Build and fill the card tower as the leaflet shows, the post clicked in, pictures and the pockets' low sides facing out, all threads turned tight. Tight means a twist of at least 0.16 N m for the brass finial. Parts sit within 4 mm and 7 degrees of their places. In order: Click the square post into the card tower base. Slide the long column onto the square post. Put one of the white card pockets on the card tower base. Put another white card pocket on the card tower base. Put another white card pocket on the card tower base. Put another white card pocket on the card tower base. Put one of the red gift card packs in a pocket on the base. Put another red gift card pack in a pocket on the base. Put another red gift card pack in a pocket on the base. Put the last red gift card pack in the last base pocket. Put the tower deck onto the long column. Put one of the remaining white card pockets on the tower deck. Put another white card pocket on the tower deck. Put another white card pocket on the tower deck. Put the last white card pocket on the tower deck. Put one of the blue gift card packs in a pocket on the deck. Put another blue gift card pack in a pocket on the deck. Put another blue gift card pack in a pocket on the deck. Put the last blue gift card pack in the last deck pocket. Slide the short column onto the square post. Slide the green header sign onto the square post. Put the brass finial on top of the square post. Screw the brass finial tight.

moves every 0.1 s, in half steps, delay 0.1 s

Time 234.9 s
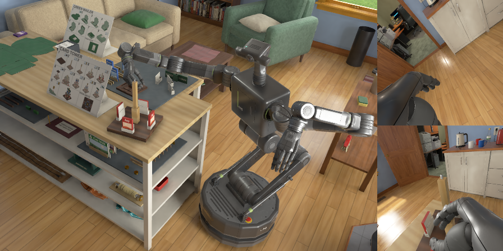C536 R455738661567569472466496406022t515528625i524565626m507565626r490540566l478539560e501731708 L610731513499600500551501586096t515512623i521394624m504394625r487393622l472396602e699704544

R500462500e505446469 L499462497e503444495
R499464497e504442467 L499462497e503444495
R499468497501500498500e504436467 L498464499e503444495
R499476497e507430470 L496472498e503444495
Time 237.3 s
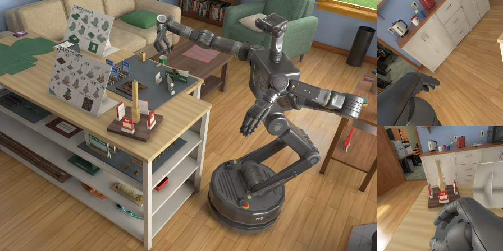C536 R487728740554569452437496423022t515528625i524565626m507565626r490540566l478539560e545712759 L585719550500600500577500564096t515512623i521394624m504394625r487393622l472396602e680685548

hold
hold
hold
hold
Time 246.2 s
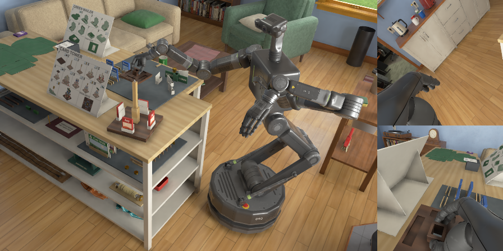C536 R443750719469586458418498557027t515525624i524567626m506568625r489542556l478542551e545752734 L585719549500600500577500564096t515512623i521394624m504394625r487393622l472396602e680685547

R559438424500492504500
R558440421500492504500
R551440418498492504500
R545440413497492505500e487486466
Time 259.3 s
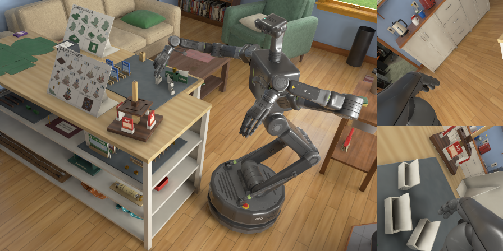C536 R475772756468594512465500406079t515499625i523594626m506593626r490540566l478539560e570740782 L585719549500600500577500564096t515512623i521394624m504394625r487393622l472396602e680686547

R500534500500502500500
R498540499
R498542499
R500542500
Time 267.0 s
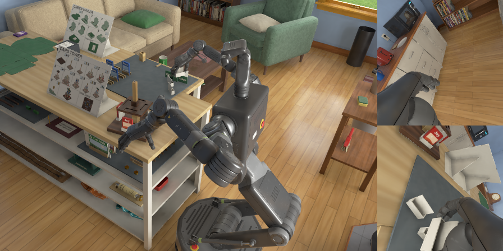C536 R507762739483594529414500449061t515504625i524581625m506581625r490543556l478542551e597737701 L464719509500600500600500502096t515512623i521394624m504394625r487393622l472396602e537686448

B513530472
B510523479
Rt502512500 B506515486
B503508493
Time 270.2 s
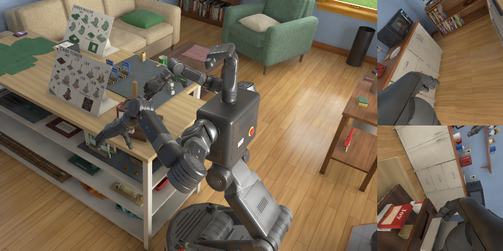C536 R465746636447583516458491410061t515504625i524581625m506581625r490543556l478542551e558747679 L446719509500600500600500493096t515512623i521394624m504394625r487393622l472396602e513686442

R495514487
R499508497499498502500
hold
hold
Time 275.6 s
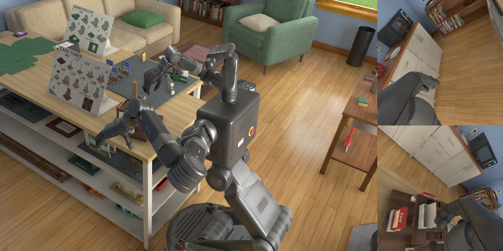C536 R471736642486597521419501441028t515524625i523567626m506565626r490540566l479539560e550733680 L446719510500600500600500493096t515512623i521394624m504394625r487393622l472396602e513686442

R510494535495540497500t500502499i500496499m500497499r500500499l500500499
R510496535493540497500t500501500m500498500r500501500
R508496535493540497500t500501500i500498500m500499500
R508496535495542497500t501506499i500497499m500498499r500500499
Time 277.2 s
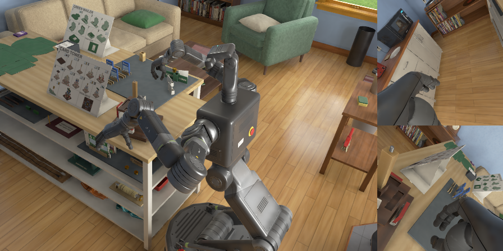C536 R479731669504600506412501548016t515532624i523562625m506562625r490540566l479539560e558724686 L446719510500600500600500493096t515512623i521394624m504394625r487393622l472396602e513686442

R513506534494542504500e520472509
R513508534494540504500e516476508
R513510534496540505500e515482507
R513516534496540505500e515484507
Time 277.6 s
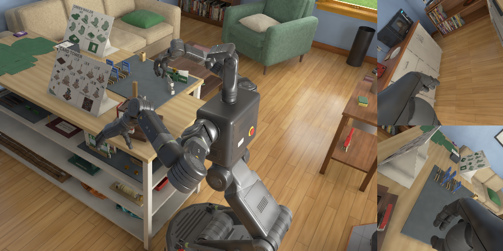C536 R481732676502600501429501571016t515532624i523562625m506562625r490540566l479539560e562719688 L446719509500600500600500493096t515512623i521394624m504394625r487393622l472396602e513685442

R510514535497542507500e514484504
R512518536497542507500e512486503
R513520534497540505500e510486502
R513524534497540505500e510490502
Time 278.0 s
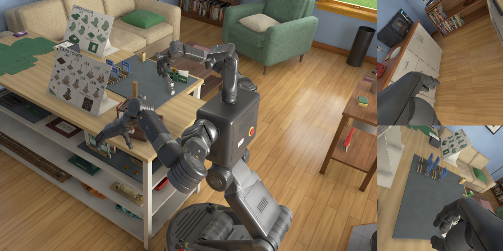C536 R483735683497600498452500588016t515532624i523562625m506562625r490540566l479539560e565717689 L446719509500600500600500493096t515512623i521394624m504394625r487393622l472396602e513686442

R511524534497542505500e510488502
R511528534497542505500e504490502
R513528534499542506500e504494502
R513528534499540506500e504494502
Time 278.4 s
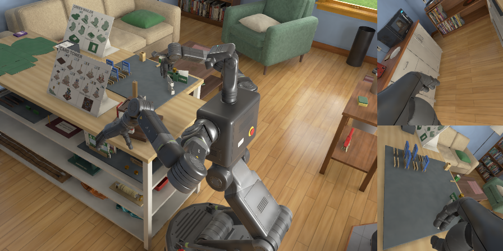C536 R485739689493600498479501598016t515532624i523562625m506562625r490540566l479539560e566714689 L446719510500600500600500493096t515512623i521394624m504394625r487393622l472396602e513685442

R513526534501540507500e506488501
R513528534501542507500e504482500
R512528532501542507500e498490499
R512530532501542507500e492494498
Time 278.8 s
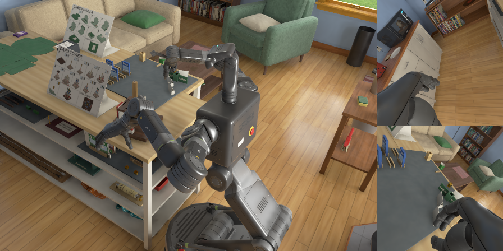C536 R488744696487599501507500600016t515532624i523562625m506562625r490540566l479539560e567713689 L446719509500600500600500493096t515512623i521394624m504394625r487393622l472396602e513685442

R511528534501540507500e492490498
R511526534501540507500e495478497
R512528532501542507500e493480497
R512528532504542506500e485486495
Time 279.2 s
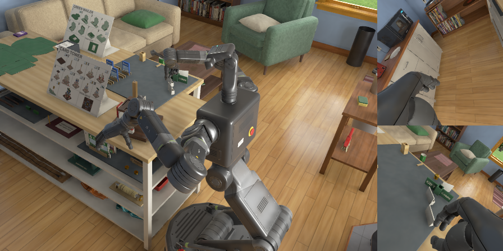C536 R490749703483598506535500594016t515532624i523562625m506562625r490540566l479539560e566710689 L446719510500600500600500493096t515512623i521394624m504394625r487393622l472396602e513686442

R512528532504540506500e486494496
R509528533504540506500
R511528534504542506500
R512530532505542504500
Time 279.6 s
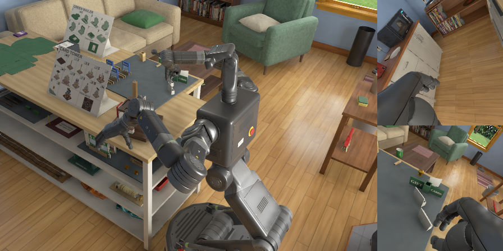C536 R492755710482597513560500580016t515532624i523562625m506562625r490540566l479539560e564709688 L446719510500600500600500493096t515512623i521394624m504394625r487393622l472396602e513686442

R512528532505542504500
R510530531505540504500
R509532533507540503500
R510534531507540503500
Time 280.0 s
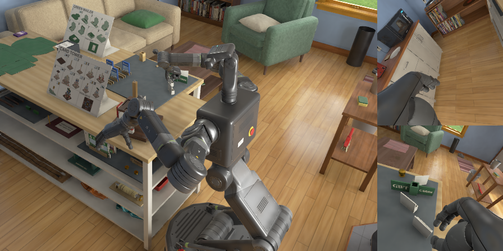C536 R494760716484596521580500560016t515532624i523562625m506562625r490540566l479539560e559713687 L446719510500600500600500493096t515512623i521394624m504394625r487393622l472396602e513686442

R509534528505536503500
R507532523504530502500e478510490
R504532515504520502500
R503526508502510501500
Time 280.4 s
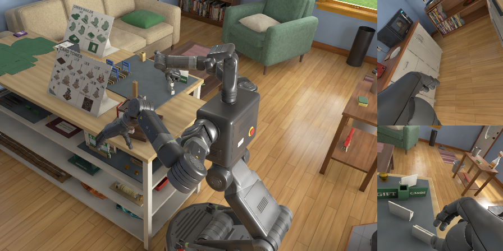C536 R495766722488595528592500540016t515532624i523562625m506562625r490540566l479539560e554717685 L446719510500600500600500493096t515512623i521394624m504394625r487393622l472396602e513686442

hold
hold
hold
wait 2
R502512501
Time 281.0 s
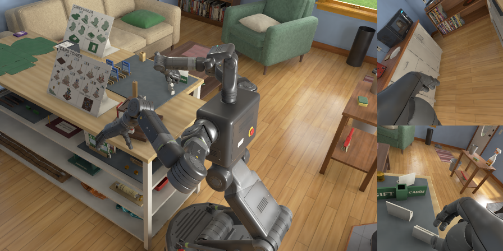C536 R496769722489595529593500538016t515532624i523562625m506562625r490540566l479539560e553718684 L446719510500600500600500493096t515512623i521394624m504394625r487393622l472396602e513686442

R501522503
R499532502
R500536500
R501534498
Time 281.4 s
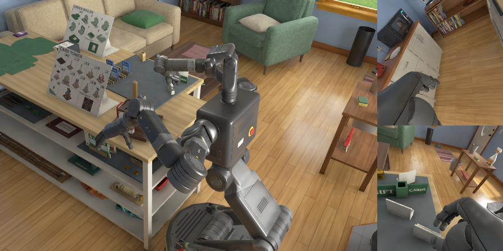C536 R496773723489595529593500538016t515532624i523562625m506562625r490540566l479539560e553720684 L446719510500600500600500493096t515512623i521394624m504394625r487393622l472396602e513686442

R500526500
R500514500
R500508500
hold
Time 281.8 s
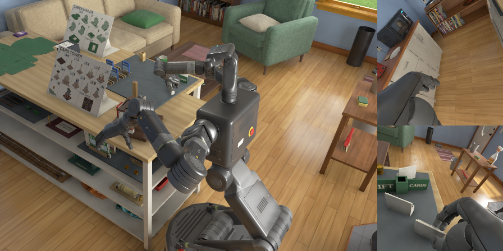C536 R496777723489595528593500538016t515532624i523562625m506562625r490540566l479539560e552722684 L446719510500600500600500493096t515512623i521394624m504394625r487393622l472396602e513686442

Rt500502500i500498500m500498500
Rt500504500i500496500m500496500
Ri500496500m500496500
Rt500504500i500496500m500496500
Rt500504500i500496500m500496500
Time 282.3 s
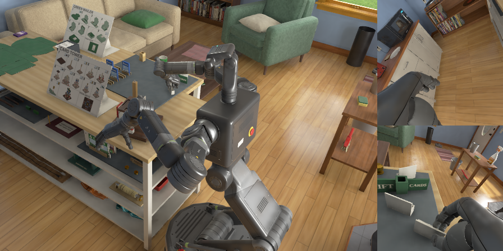C536 R496777723489595529593500538008t515535624i524558625m506559625r490540566l479539560e552722684 L446719510500600500600500493096t515512623i521394624m504394625r487393622l472396602e513686442

Ri500495500m500495500
Rt499504500i500495500m500495500
Rt499504500i500495500m500495500
Rt500503499i500499499m500500499l500500499
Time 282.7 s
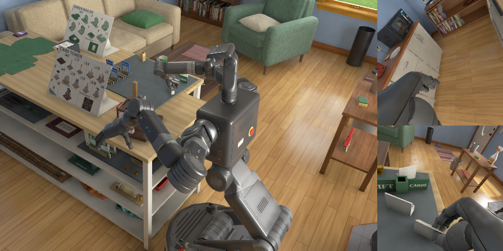C536 R496777723489595529593500538001t515538625i524554626m506554626r490540566l479539560e552722684 L446719510500600500600500493096t515512623i521394624m504394625r487393622l472396602e513686442

Rt501508497i499498498m500498498r500500498l500500498
Rt502512495i499496498m499496497r500500497l501500497
Rr500500497
Ri499494498m499494498r500500497l501501497
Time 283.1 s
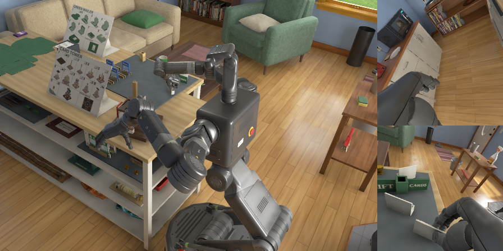C536 R496777723489595528593500538000t515540624i524554625m506554625r490540565l479539558e552722684 L446719510500600500600500493096t515512623i521394624m504394625r487393622l472396602e513686442

Ri498494498r500500497
Rt501510497r500500497l500500498
Rr500500497l500500498
hold
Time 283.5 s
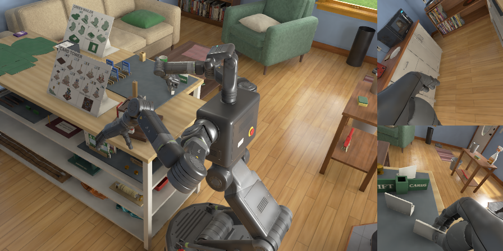C536 R496777723489595529593500538000t515539624i523553625m506553625r490540561l479539555e552722684 L446719510500600500600500493096t515512623i521394624m504394625r487393622l472396602e513686442

Rm500496497r500501497l500501498
hold
hold
R501486498i499495498r500501498l500501499
R499468493499498502500
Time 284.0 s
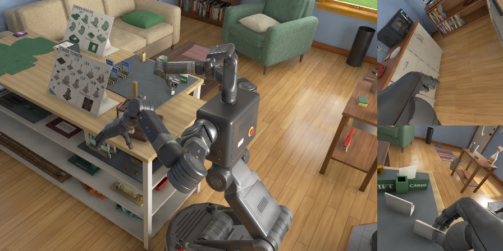C536 R496777723489595529593500538000t515540624i523553625m506554625r490541557l479540552e552722684 L446719510500600500600500493096t515512623i521394624m504394625r487393622l472396602e513686442

R489448477498492504500
R478440457497486503500r499502499l500501499e504466502
R466438434496480505500e498464499
R460440420493476506500e495458497
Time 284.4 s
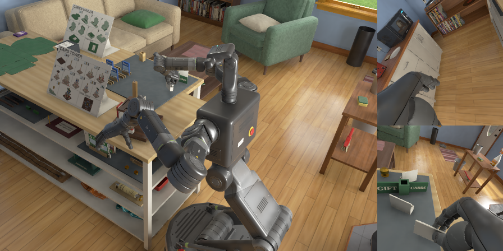C536 R493766717485595526590502543000t515540624i523553625m506554625r490543556l478542551e554718684 L446719510500600500600500493096t515512623i521394624m504394625r487393622l472396602e513686442

R457448412491472505500e485448493
R453450410491470505500e483430488
R452456408491470505500e482422481
R453458406491468505500e479418475
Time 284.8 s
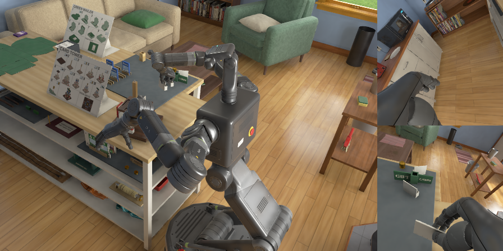C536 R484755699477596518580508560000t515540624i523553625m506554625r490543556l478542551e551708683 L446719510500600500600500493096t515512623i521394624m504394625r487393622l472396602e513686442

R453462406489468504500e473434472
R453466406489468504500e470458473
R450466407489470504500e469462471
R450462407489468504500e470454464
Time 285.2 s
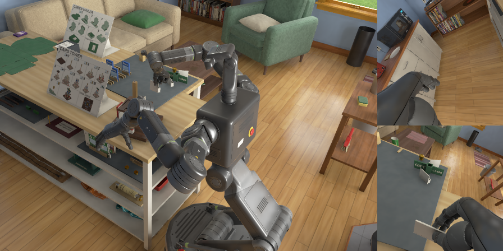C536 R474748679472596506565514575000t515540624i523553625m506554625r490543556l478542551e546695678 L446719510500600500600500493096t515512623i521394624m504394625r487393622l472396602e513686442

R450466407488468501500e468462463
R450470407488468501500
R453472415490472502500
R462484425490474502500
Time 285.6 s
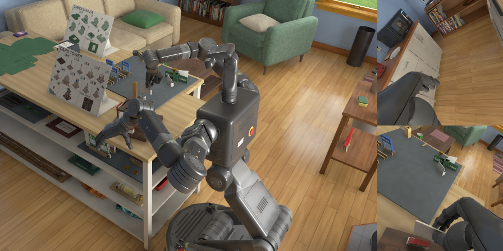C536 R464740660471595493547521586000t515540624i523553625m506554625r490543556l478542551e539688671 L446719509500600500600500493096t515512623i521394624m504394625r487393622l472396602e513685442

R470496445493480501500
R482506467496488500500
R493510486
hold
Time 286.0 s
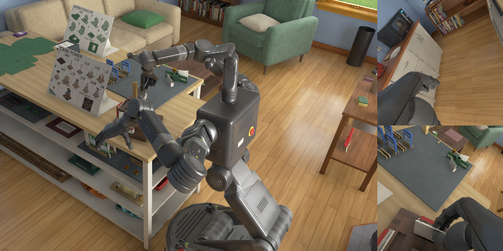C536 R458740650472595486537524590000t515540624i523553625m506554625r490543556l478542551e534688666 L446719509500600500600500493096t515512623i521394624m504394625r487393622l472396602e513685442

R500502500499500502500
hold
hold
R502510501503502503500
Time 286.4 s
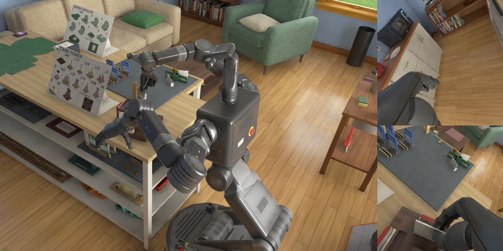C536 R458740649471595486536525590000t515540624i523553625m506554625r490543556l478542551e534689666 L446719509500600500600500493096t515512623i521394624m504394625r487393622l472396602e513685442

R503520499504502506500m500496499
R503522499
R501514503
R499508506
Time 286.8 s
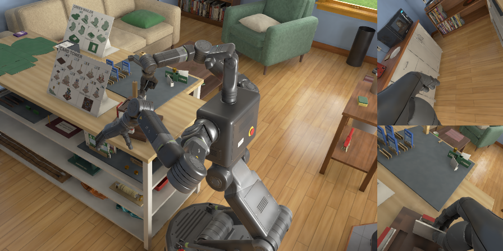C536 R458743649469594487537524590000t515540624i523553625m506554625r490543556l478542551e534690667 L446719509500600500600500493096t515512623i521394624m504394625r487393622l472396602e513685442

R498504508
R498502508e501494498
R497502507503500499500
R498504499513500501500
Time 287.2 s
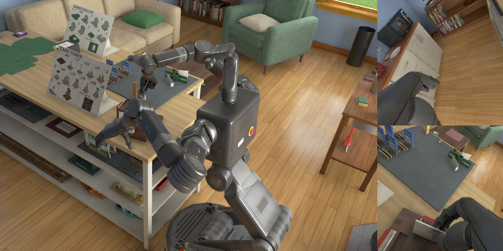C536 R458743650469594487537524590000t515540624i523553625m506554625r490543556l478542551e534690667 L446719509500600500600500493096t515512623i521394624m504394625r487393622l472396602e513685442

R501506489522500499500
R502508481529498500500
R500508480529498500500
R501510483529498500500
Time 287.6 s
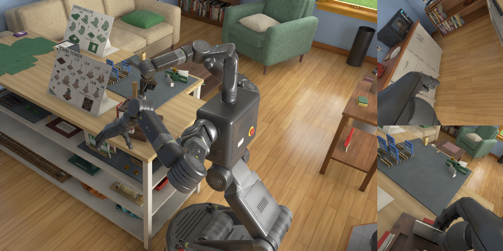C536 R457744649469595502536510593000t515540624i523553625m506554625r490543556l478542551e531688663 L446719509500600500600500493096t515512623i521394624m504394625r487393622l472396602e513685442

R501510483527500499500
R501510487518500499500
R501508494
R503506499
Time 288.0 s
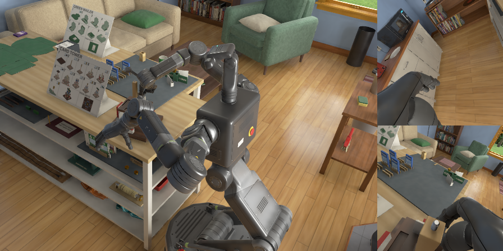C536 R457745646469594516536496593000t515540624i523553625m506554625r490543556l478542551e526688658 L446719509500600500600500493096t515512623i521394624m504394625r487393622l472396602e513685442

hold
hold
hold
Rt501505498i499497499m500497499
Rt500501500i500499500m500499500
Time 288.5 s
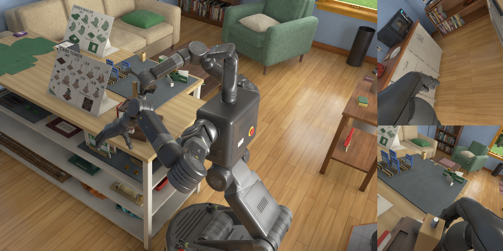C536 R458746646469594516536496593000t515540624i523553625m506554625r490543556l478542551e526688658 L446719509500600500600500493096t515512623i521394624m504394625r487393622l472396602e513685442

Rt500499500i500501500m500501500
Rt500499500i500502500m500502500
Rt500498500i500503500m500503500
Rt500497500i500503500m500503500
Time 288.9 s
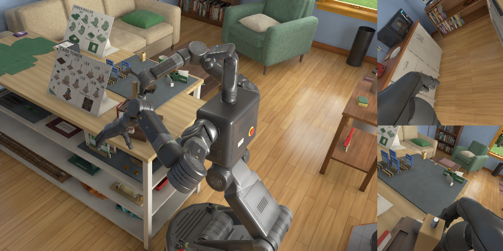C536 R458746646469594515536496593003t515538624i523555626m507555626r490543556l478542551e526688658 L446719509500600500600500493096t515512623i521394624m504394625r487393622l472396602e513685442

Rt500495500i500506500m500506500r500498504l500498503
Rl500499503
Rr500498507l501498505
Rr500500504l501500503
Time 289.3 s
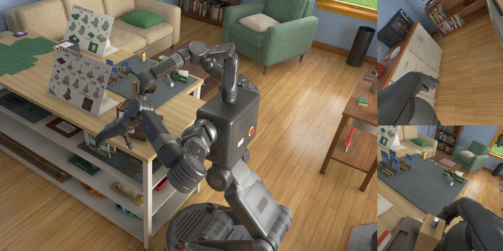C536 R458746646469594515536496593013t515533624i523561625m507561626r490541559l478541554e526688658 L446719509500600500600500493096t515512623i521394624m504394625r487393622l472396602e513685442

R501494503r500500504l500500503
R501476503l500500502
R505458513500502500500r500500502e515470500
R515448535500504500500r500500502l501500501
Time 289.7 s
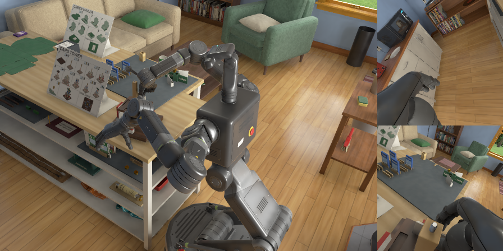C536 R458744646469594515536496593014t515533624i523561626m507562626r490541564l478540557e527687658 L446719509500600500600500493096t515512623i521394624m504394625r487393622l472396602e513685442

R525460564500506500500t500499500i500501500l501500501
R535484591499508502500r500499501
R539510606499508502500t500499500l500499501
R539526611501510503500e556510555
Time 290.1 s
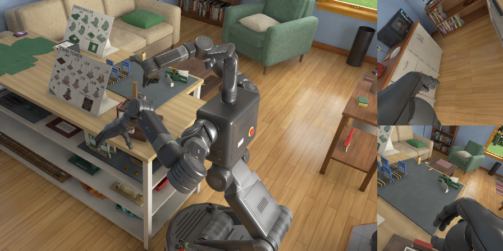C536 R463736660469594517540497592015t515532624i523562626m507562626r490541566l479540558e534683663 L446719509500600500600500493096t515512623i521394624m504394625r487393622l472396602e513686442

R540534609502510501500
R541538607502512501500
R541538607499514502500
R539538606501518503500e541522534
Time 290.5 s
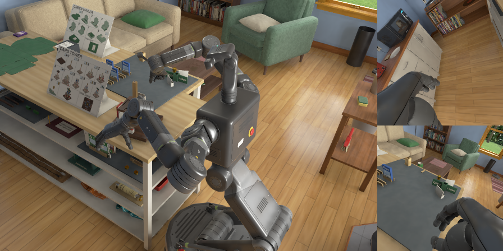C536 R470743681470593519546497589016t515532624i523562626m507562626r490540566l478539559e544686674 L446719509500600500600500493096t515512623i521394624m504394625r487393622l472396602e513686442

R539538606501520503500e539520529
R537538605503522503500e533520524
R539540606502526505500e527528523
R539536606502528505500e520528518
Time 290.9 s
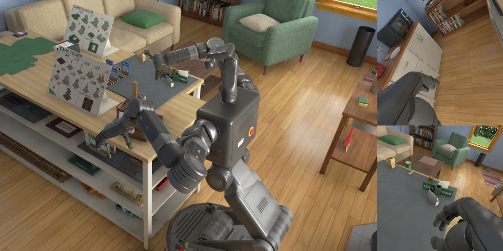C536 R478750702471593524558498581016t515532624i523562626m507562626r490540566l478539559e552691680 L446719510500600500600500493096t515512623i521394624m504394625r487393622l472396602e513686442

R540540604502532505500e513532515
R538538603504534506500e507530510
R538540603505536504500e496532505
R537538603505536504500e487536500
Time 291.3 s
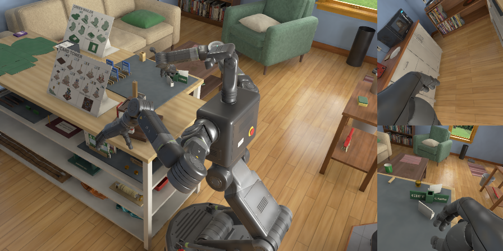C536 R485757723473591532575499566016t515532624i523562626m507562626r490540566l478539559e555697683 L446719510500600500600500493096t515512623i521394624m504394625r487393622l472396602e513686442

R534542595505534504500e479540497
R531540587505530504500e474540495
R525538566503522503500e477536494
R515536544503516503500e479530493
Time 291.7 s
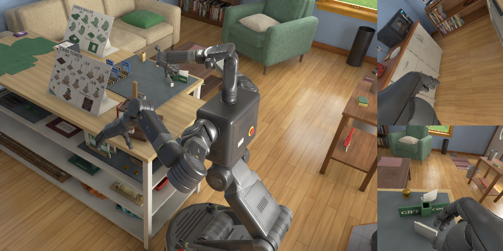C536 R492765742479590539588500548016t515532624i523562626m507562626r490540566l478539559e551705683 L446719510500600500600500493096t515512623i521394624m504394625r487393622l472396602e513685442

R508526521
hold
R502504501
R502502501
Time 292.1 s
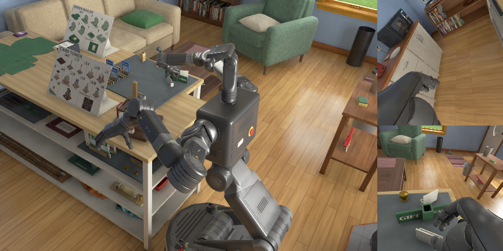C536 R494769746480589541590500544016t515532624i523562626m507562626r490540566l478539559e549709682 L446719510500600500600500493096t515512623i521394624m504394625r487393622l472396602e513686442

hold
R500504500
R500510500
R500520500500502500500
R500532500
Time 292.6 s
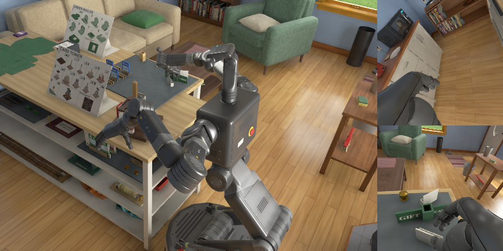C536 R494770746480589541590500544016t515532624i523562626m507562626r490540566l478539559e549709682 L446719510500600500600500493096t515512623i521394624m504394625r487393622l472396602e513686442

R500538500
R500534500
R500526500
hold
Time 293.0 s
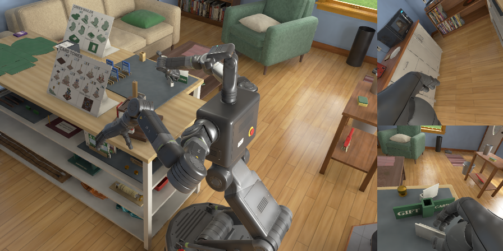C536 R494776746480589541590500543016t515532624i523562626m507562626r490540566l478539559e547713681 L446719510500600500600500493096t515512623i521394624m504394625r487393622l472396602e513686442

R500506500
hold
Rt500505500i500495500m500494500
hold
Rt500505500i500494500m500494499
